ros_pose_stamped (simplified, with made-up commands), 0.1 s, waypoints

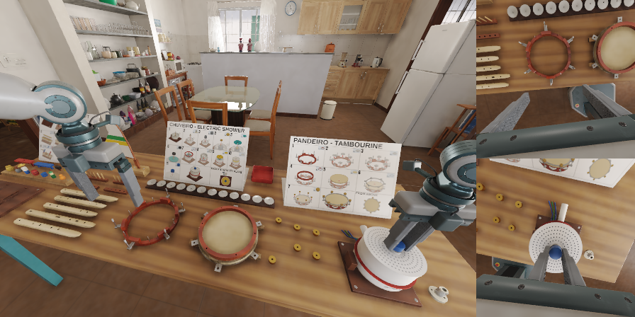R 453 -363 150, 0 0 -100, 4 -100 0, 29. L 419 397 236, 0 0 -100, 0 -100 0, 128. Base. Camera 142 14 586, 82 13 -55, 15 -99 0
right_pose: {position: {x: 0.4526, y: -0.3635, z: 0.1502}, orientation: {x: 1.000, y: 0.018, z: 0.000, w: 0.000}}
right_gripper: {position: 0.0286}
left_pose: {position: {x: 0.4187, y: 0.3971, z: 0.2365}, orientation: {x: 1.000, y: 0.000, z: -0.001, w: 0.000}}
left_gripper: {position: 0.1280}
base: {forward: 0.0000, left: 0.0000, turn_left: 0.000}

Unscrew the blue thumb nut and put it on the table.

right_pose: {position: {x: 0.4531, y: -0.3637, z: 0.1503}, orientation: {x: 0.951, y: 0.309, z: -0.001, w: 0.000}}
right_gripper: {position: 0.0000}
left_pose: {position: {x: 0.4184, y: 0.3974, z: 0.2364}, orientation: {x: 1.000, y: 0.000, z: 0.000, w: 0.000}}
base: {forward: 0.0003, left: 0.0003, turn_left: 0.000}
